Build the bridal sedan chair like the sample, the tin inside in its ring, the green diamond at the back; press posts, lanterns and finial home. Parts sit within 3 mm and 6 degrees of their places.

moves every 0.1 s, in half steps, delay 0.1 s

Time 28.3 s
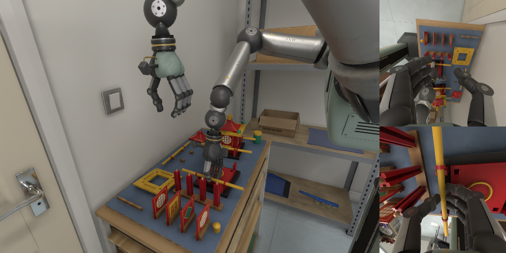C523 R517622406492599485549517585007t500488644i523512646m500512646r477512646e561500460 L486541380500600500413500550046t500532645i523470647m500470647r477470647e521459313

R504508501
R502506500
hold
hold
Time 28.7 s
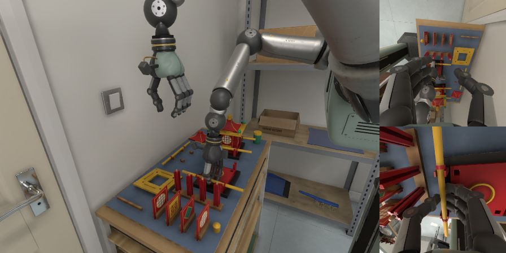C523 R517624406491598485549517585007t500488644i523512646m500512646r477512646e560502460 L486541380500600500413500550046t500532645i523470647m500470647r477470647e521459313

R502498500t500507498i500496499m500496499r500496499
Rt500501500i500499500m500499500r500499500
R504498501t500499500i500501500m500501500r500501500
R504498501
Rt500500499i500501500m500501500r500501500
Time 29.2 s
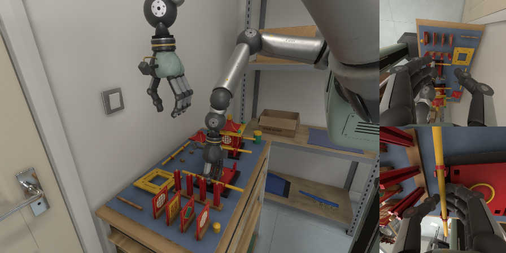C523 R517624406491598485549517585010t500486645i523514647m500513647r477513646e560502460 L486542380500600500413500550046t500532645i523470647m500470647r477470647e521459313

Rt500499500i500502500m500502500r500502500
Rt500496500i500504500m500504500r500504500
hold
Rt500496500i500502500m500502500r500502500
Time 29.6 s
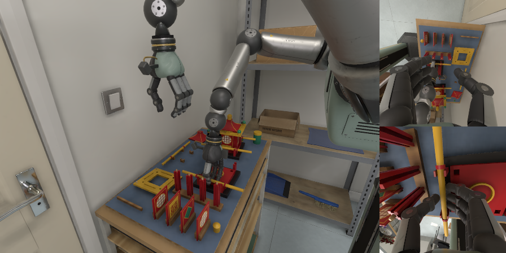C523 R517624406491598485549517585014t500484645i523516647m500516646r477516646e560502460 L486541380500600500413500550046t500532645i523470647m500470647r477470647e521459313

Rt500499500i500499500m500499500r500499500
R502486500t500496500i500503500m500503500r500503500
R502470502t500493500i500507500m500507500r500507500
R493462523500502500500t500489500i500510500m500510500r500510500
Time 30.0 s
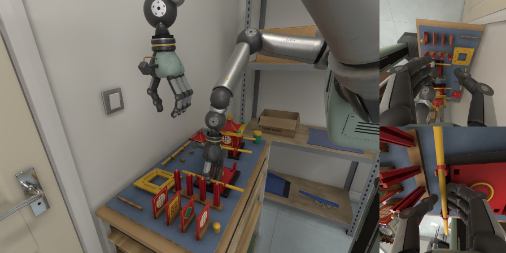C523 R517622406492598485549517585020t500481645i523518647m500518647r477518646e561501460 L486541380500600500413500550046t500532645i523470647m500470647r477470647e521459313

R479460546500508500500
R468466569502526500500
R461476581504544501500
R458484585504556501500r500501500
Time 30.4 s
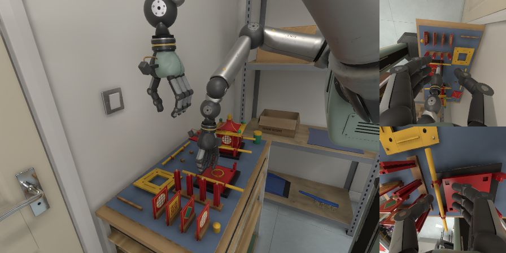C523 R511615418489599487561516578038t500472645i523527647m500527647r477527647e564496465 L486541380500600500413500550046t500532645i523470647m500470647r477470647e521459313

R458488583503564503500
R461492579503566505500
R461496579503566505500e503514513
R461498581503566507500
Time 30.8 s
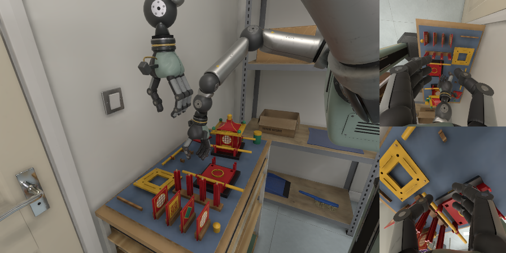C523 R501613436484599496590516541039t500471645i523527647m500527647r477527647e566498472 L486541380500600500413500550046t500532645i523470647m500470647r477470647e521459313

R461500581502564511500
R461502581501564513500
R462504577499564512500
R463508580497564514500
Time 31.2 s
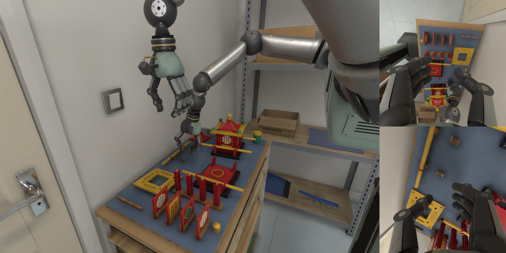C523 R492614454478597507597523494039t500471645i523527647m500527647r477527647e567503475 L486541380500600500413500550046t500532645i523470647m500470647r477470647e521459313

R461512581496560516500
R461518579499546514500
R465524574500530510500
R476526552499516506500
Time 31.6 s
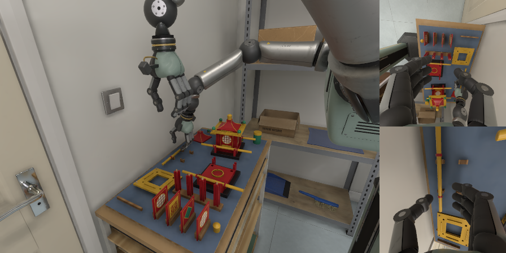C523 R483618471473595515585531457039t500471645i523527647m500527647r477527647e567511477 L486541380500600500413500550046t500532645i523470647m500470647r477470647e521459313

R487526530
R495516513
hold
hold
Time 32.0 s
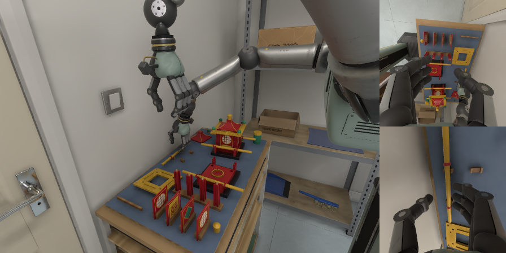C523 R479622477472595516582532453039t500471645i523527647m500527647r477527647e565517475 L486541380500600500413500550046t500532645i523470647m500470647r477470647e521459313

hold
hold
R504510501t500503500i500497500m500497500r500497500
R504524501t500505500i500495500m500495500r500495500
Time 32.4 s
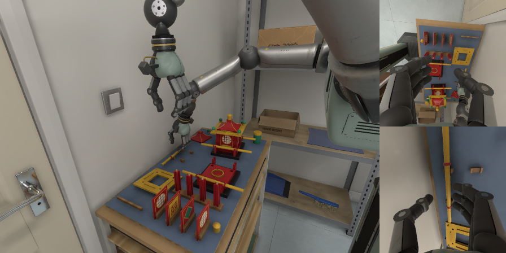C523 R479622477472595516582532453039t500471645i523527647m500527647r477527647e565517475 L486541380500600500413500550046t500532645i523470647m500470647r477470647e521459313

R506534499i500495500m500495500
R504536499502500500500t500505500i500495500m500495500r500495500
R504532499t500505500i500495500m500495500r500495500
R502524498t500505500i500495500m500495500r500495500
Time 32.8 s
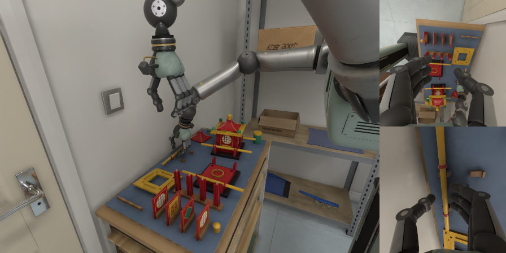C523 R480630477473595516582532453028t500476645i523521647m500521647r477522647e565522474 L486541380500600500413500550046t500532645i523470647m500470647r477470647e521459313

R504512501t500505500i500495500m500495500r500495500
R504504501t500505500i500495500m500495500r500495500
Rt500505500i500495500m500495500r500495500
Rt500505500i500495500m500495500r500495500
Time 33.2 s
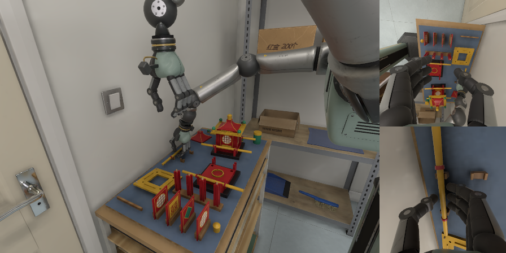C523 R480633477472595517582532453017t500482645i523516647m500516647r477516647e564525473 L486541380500600500413500550046t500532645i523470647m500470647r477470647e521459313

Rt500505500i500495500m500495500r500495500
Rt500505500i500495500m500495500r500495500
Rt500499500i500494500m500498500r500495500
Rt500504498i500498499m500498499r500498499
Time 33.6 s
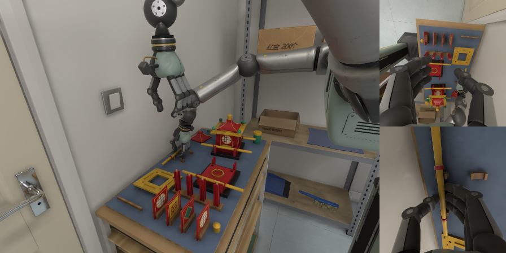C523 R480633477472595517582532453009t500485645i523511647m500511647r477511647e564525473 L486541380500600500413500550046t500532645i523470647m500470647r477470647e521459313

Rt500510496i500496498m500495498r500496498
Rt500517492i500493496m500493496r500494496
Ri500492496m500492497r500493497
Rt500516493i500491496r500492497
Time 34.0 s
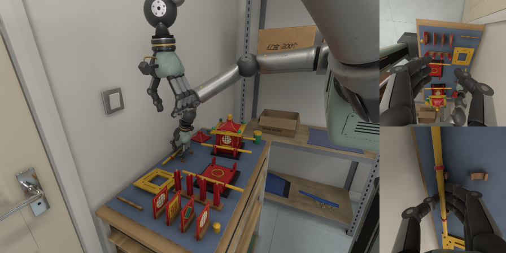C523 R480633477472595517582532453007t500486644i523511647m500511646r477511646e564525473 L486541380500600500413500550046t500532645i523470647m500470647r477470647e521459313

Rt500515494m500491497
Rr500491497
R504494501
R504482501
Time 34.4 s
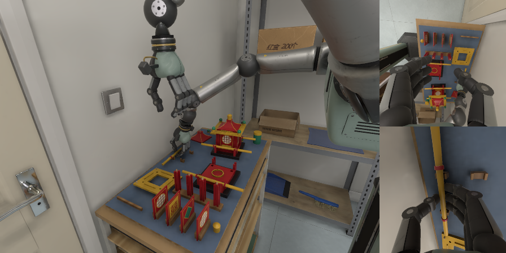C523 R480633477472595517582532453007t500487644i523511647m500511647r477511647e564525473 L486541380500600500413500550046t500532645i523470647m500470647r477470647e521459313

R507466497
R521448488498496500500
R538438476499488496500
R553444465499468494500e526450539
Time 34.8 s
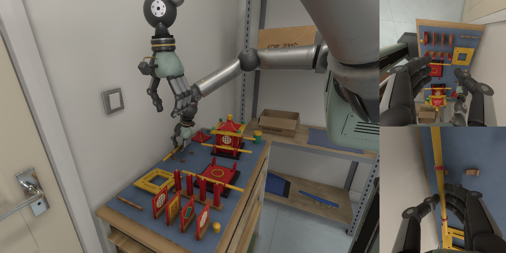C523 R482625476472595515583532455007t500487644i523511647m500511647r477511647e566519476 L486542380500600500413500550046t500532645i523470647m500470647r477470647e521459313

R565456458500450490500
R567468458498442489500
R567476458498436489500
R565482458497436493500
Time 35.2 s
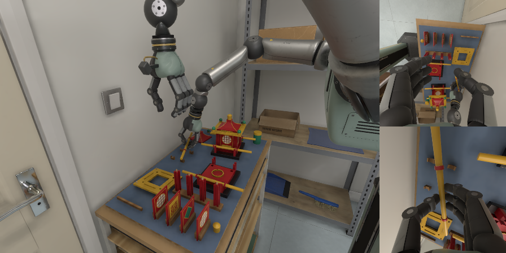C523 R496616466475597505596526489007t500487644i523511647m500511647r477511647e573508485 L486541380500600500413500550046t500532645i523470647m500470647r477470647e521459313

R566484456495436495500
R568488456495434497500
R568490456496434499500e533486528
R568494456495436503500e532502530
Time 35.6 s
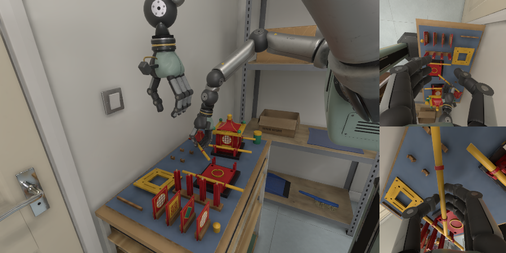C523 R510613456478597491590524536007t500487644i523511647m500511647r477511647e580501492 L486541380500600500413500550046t500532645i523470647m500470647r477470647e521459313

R566496456495436505500e531502528
R566500456494438507500
R568504454494440507500e527510525
R568512454494454507500e527526527
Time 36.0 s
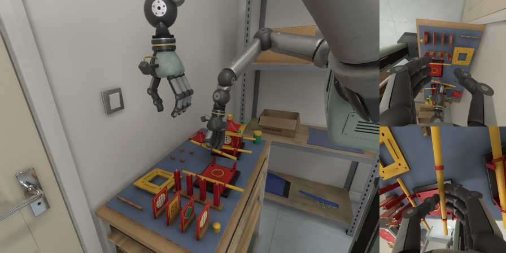C523 R524612447482596477563529572007t500487644i523511647m500511647r477511647e588500498 L486541381500600500413500550046t500532645i523470647m500470647r477470647e521459313

R564522455495470505500e516528518
R544526471498486502500e503526507
R522526486e497522503
R508518494e494514499
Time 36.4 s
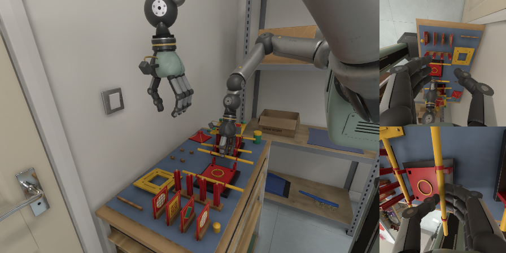C523 R535617439484594472547533582007t500487644i523511647m500511647r477511647e592505502 L486541381500600500413500550046t500532645i523470647m500470647r477470647e521459313

hold
R502498500
hold
hold
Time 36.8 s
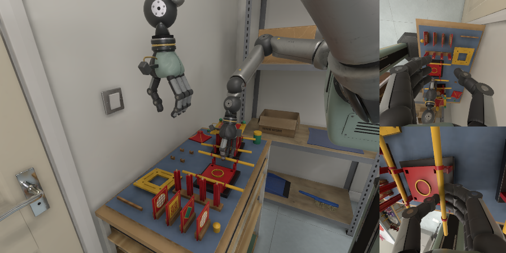C523 R535619438484595472547533582007t500487644i523511647m500511647r477511647e591506502 L486541381500600500413500550046t500532645i523470647m500470647r477470647e521459313

R502502502
R502508502498500498500
R502512502
R502512500
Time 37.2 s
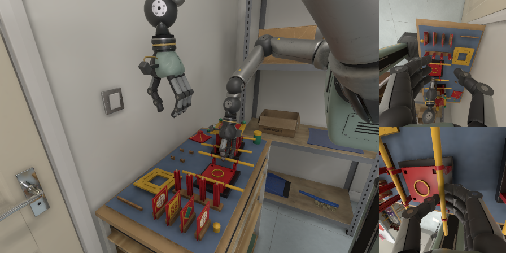C523 R536620439485594471548533582007t500487644i523511647m500511647r477511647e591507502 L486541381500600500413500550046t500532645i523470647m500470647r477470647e521459313

R500512500
R502510498
R502510498
R502510500
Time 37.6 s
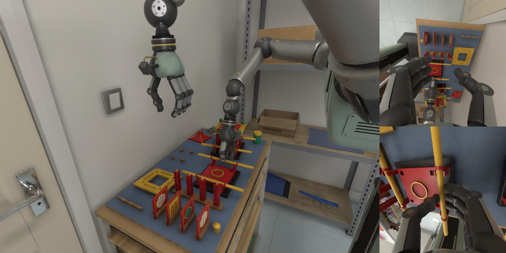C523 R535623439485594471548533582007t500487644i523511647m500511647r477511647e590509502 L486541381500600500413500550046t500532645i523470647m500470647r477470647e521459313

R502506500
hold
hold
R502498500t500507497i500496498m500495498r500495498
Rt500501500i500499500m500499500r500499500
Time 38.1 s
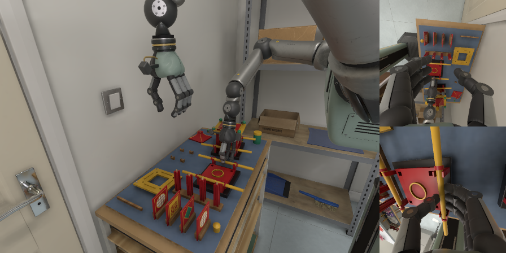C523 R535624439485594471548533582007t500486644i523511646m500511647r477511647e590510502 L486541380500600500413500550046t500532645i523470647m500470647r477470647e521459313

R504498501t500499500i500501500m500501500r500501500
Rr500501500
Rt500500499i500501500m500501500r500501500
Rt500500499i500502500m500502500r500502500
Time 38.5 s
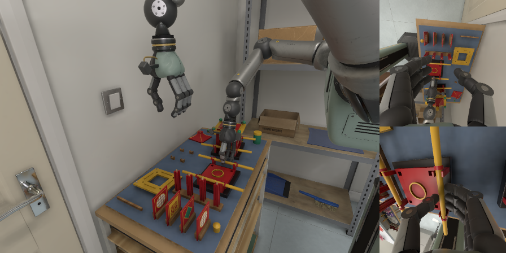C523 R536624439485594471548533582010t500484645i523512647m500512647r477512647e590510502 L486541380500600500413500550046t500532645i523470647m500470647r477470647e521459313

Rt500496500i500505500m500505500r500505500
Rt500495500i500506500m500506500r500506500
Rt500495500
Rt500498500r500502500
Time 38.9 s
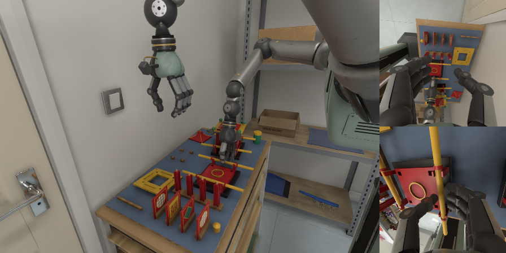C523 R536624439485595471548533582019t500481645i523517647m500517647r477517647e590510502 L486541381500600500413500550046t500532645i523470647m500470647r477470647e521459313

Rt500501500i500501500
Rt500501500
hold
hold
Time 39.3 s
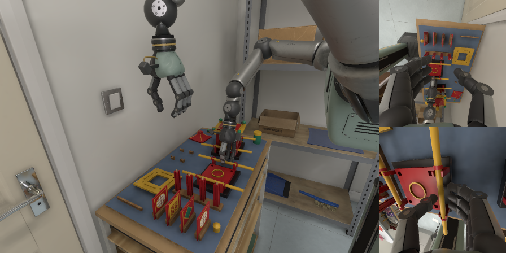C523 R536624439485594471548533582021t500480645i523518647m500518647r477518647e590510502 L486541381500600500413500550046t500532645i523470647m500470647r477470647e521459313

hold
R502480498t500499500i500501500m500501500r500501500
R502460500t500495500i500505500m500504500r500505500
R505434503t500492500i500508500m500508500r500508500
R512416509502502500500t500489500i500511500m500510500r500511500
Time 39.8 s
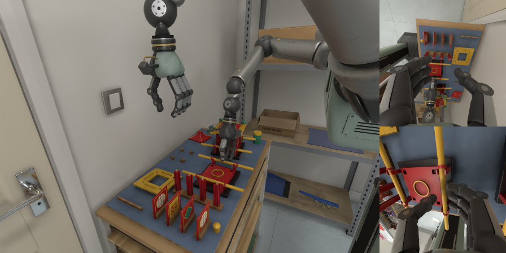C523 R536618439485594471548533582025t500478645i523521647m500520647r477520647e591507502 L486541381500600500413500550046t500532645i523470647m500470647r477470647e521459313

R522404519504504499500t500488500i500511500m500512500r500511500e541434509
R532404530507504497500t500488500i500512500m500512500r500512500e549432509
R543412543509506496500t500488500i500512500m500512500r500512500e561438512
R553424555511508496500t500488500i500511500m500511500r500511500e571448514
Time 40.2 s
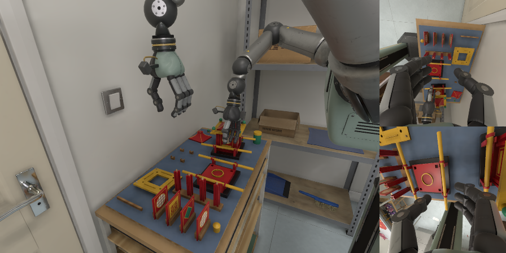C523 R541598445484596475550529581051t500465645i523534647m500534647r477534647e601494505 L486541380500600500413500550046t500532645i523470647m500470647r477470647e521459313

R561440565513510497500e576460516
R568452571513510497500t500495500e582472517
R571468574513510497500e585500524
R573480576513510495500e584520528
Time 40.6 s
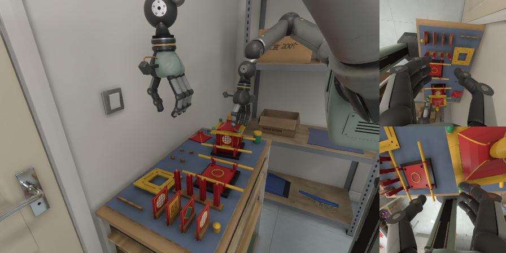C523 R554586459485598485556521580069t500456645i523542647m500542647r477542647e619485509 L486541381500600500413500550046t500532645i523470647m500470647r477470647e521459313

R572492578513510495500e582536527
R572502580513510497500e585546524
R572512580515510497500e582544517
R572520578515510497500e578540510
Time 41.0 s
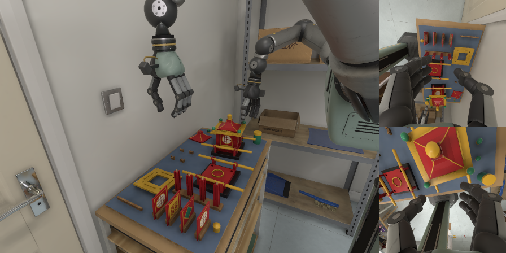C523 R568584475486599495562513577069t500456645i523542647m500543647r477542647e639492515 L486541381500600500413500550046t500532645i523470647m500470647r477470647e521459313

R569532575515510497500e574544507
R566542571515510499500e571552502
R563554566513508499500e564552496
R558564561511506498500e557562495
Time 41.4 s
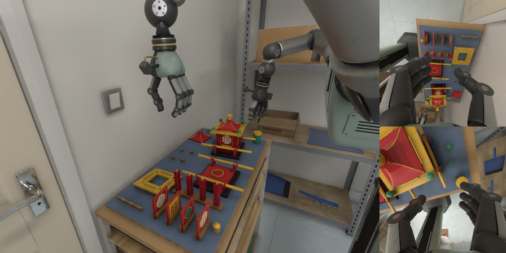C523 R584592494487599507568504573069t500456645i523543647m500543647r477542647e657503516 L486541381500600500413500550046t500532645i523470647m500470647r477470647e521459313

R544572549508506500500e545562494
R533576534506504499500e528546496
R518562519e513530499
R507540506e500514502
